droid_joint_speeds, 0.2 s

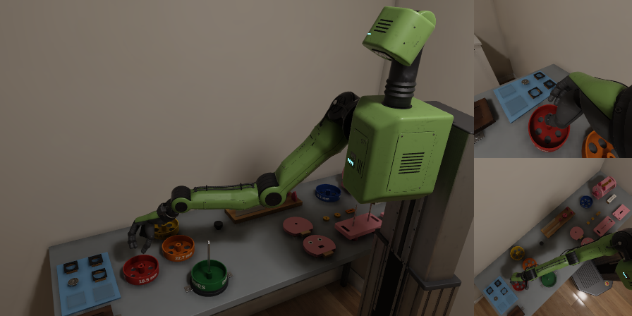R joints 33 9 58 -47 51, 706 -248 113, 31 33 -89, 72 -69 0, 29, tips 15 25 124, 24 69 125, 6 69 125, -10 40 66. Torso joints 806. Base. Camera 589 772 904, -18 -89 -43, -98 19 2

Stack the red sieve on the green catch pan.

[0.00, 0.00, -0.03, 0.03, 0.00, 0.70, 0.000, 0.000, 0.000, 0.000, 0.000, 0.000, 0.000, 0.000, 0.000, 0.000, 0.000, 0.000, 0.000, 0.000, 0.000, 0.00]
